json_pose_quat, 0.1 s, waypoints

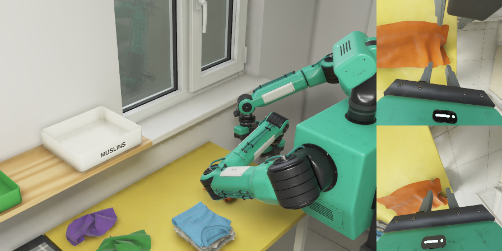R 605 -215 851, -18 2 -98, -15 -99 1, 34. L 500 -191 849, 19 -1 -98, -17 -99 -2, 34. Base. Camera -459 1077 1907, 65 -58 -49, -67 -75 0
{"right": {"position": [0.605, -0.215, 0.851], "rotation": [0.002, -0.993, 0.074, 0.091], "gripper": 0.034}, "left": {"position": [0.500, -0.191, 0.849], "rotation": [0.001, -0.992, 0.084, -0.095], "gripper": 0.034}, "base": [0.000, 0.000, 0.000]}

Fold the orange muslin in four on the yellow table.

{"right": {"position": [0.601, -0.215, 0.856], "rotation": [0.004, -0.985, 0.153, 0.075]}, "left": {"position": [0.495, -0.168, 0.851], "rotation": [0.000, -0.983, 0.165, -0.082]}}
